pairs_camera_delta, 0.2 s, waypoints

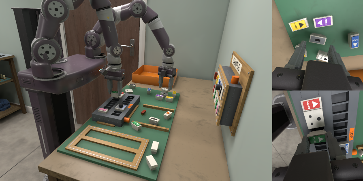R -112 7 929, -3 92 39, 95 15 -29, 44. L 178 -22 1068, -3 92 40, -78 -27 56, 55. Base. Camera 481, 3 -92 -40

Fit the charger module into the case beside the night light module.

R: position x=+1 y=+5 z=+4 grip=-10 | L: position x=+0 y=+5 z=+1 rotation rx=+0.0 ry=+0.2 rz=+0.1 | base forward=+0 left=+0 turn_left=+0.0
